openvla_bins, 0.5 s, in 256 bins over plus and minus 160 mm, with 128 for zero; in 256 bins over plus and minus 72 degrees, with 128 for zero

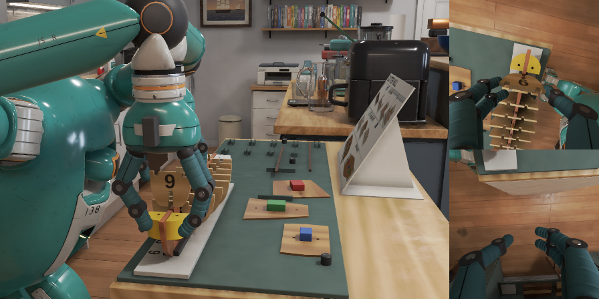R -70 85 592, 2 97 23, 99 2 -16, 34, tips 0 -26 145, 12 25 146, -12 25 147. L -91 38 813, 2 98 22, -100 1 2, 60, tips 0 39 146, 12 -43 147, -12 -33 146. Base. Camera 384, 0 -97 -23

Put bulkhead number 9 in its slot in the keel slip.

128 128 128 128 128 128 69 128 128 128 128 128 128 128 128 128 128 133 130 129 128 127 85 128 123 127 128 132 127 128 132 128 128 128 128
